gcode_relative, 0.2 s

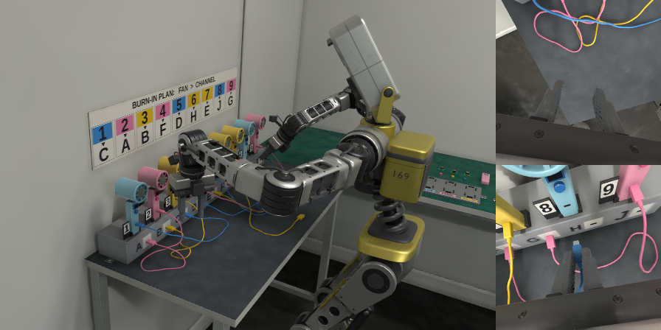R 507 -210 115, 61 -1 -79, -2 -100 0, 11. L 395 450 182, 1 0 -100, -53 -85 -1, 42. Base. Camera -254 1376 808, 43 -82 -39, -87 -49 6

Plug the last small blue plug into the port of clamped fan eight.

T1 G91 G1 X23.0 Y-1.5 Z2.2 A0.1 B-1.3 C2.0 S5.7
